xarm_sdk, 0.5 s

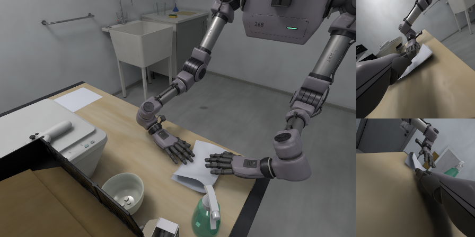R 514 -176 702, 5 35 -93, 10 93 36, 30, tips 55 104 74, 30 143 97, 5 154 101, -20 144 98, -44 123 85. L 498 69 747, 6 -30 -95, -19 93 -31, 29, tips 56 -104 74, 30 -143 97, 5 -153 102, -20 -145 97, -44 -123 85. Base. Camera 966 171 1347, -64 -47 -61, -59 81 -1
right.set_servo_cartesian([513.6, -175.8, 702.3, 159.1, 0.6, 173.8])
right.set_gripper_position(264)
right.move_thumb(55.5, 103.8, 74.1)
right.move_index(30.3, 143.2, 96.8)
right.move_middle(5.0, 154.1, 101.3)
right.move_ring(-20.1, 144.5, 97.9)
right.move_little(-44.5, 123.0, 84.6)
left.set_servo_cartesian([498.2, 69.1, 747.4, -162.1, -0.1, -168.3])
left.set_gripper_position(259)
left.move_thumb(56.0, -103.8, 74.4)
left.move_index(30.2, -142.8, 97.3)
left.move_middle(5.0, -153.2, 102.0)
left.move_ring(-20.1, -144.9, 97.4)
left.move_little(-44.5, -122.9, 84.7)
base.move(0.0, 0.0, 0.0)

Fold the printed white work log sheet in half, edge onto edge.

right.set_servo_cartesian([511.2, -177.5, 696.5, 161.1, 0.0, 173.4])
right.set_gripper_position(133)
right.move_thumb(55.3, 103.8, 74.2)
right.move_index(29.4, 138.8, 101.1)
right.move_middle(5.0, 145.1, 110.3)
right.move_ring(-20.1, 141.7, 101.0)
right.move_little(-44.3, 124.0, 83.9)
left.set_servo_cartesian([477.8, 57.6, 735.3, -161.9, -1.2, -149.5])
left.set_gripper_position(257)
left.move_index(30.0, -142.9, 97.2)
left.move_middle(5.0, -153.2, 102.1)
left.move_ring(-20.1, -144.7, 97.0)
left.move_little(-44.2, -123.9, 84.0)
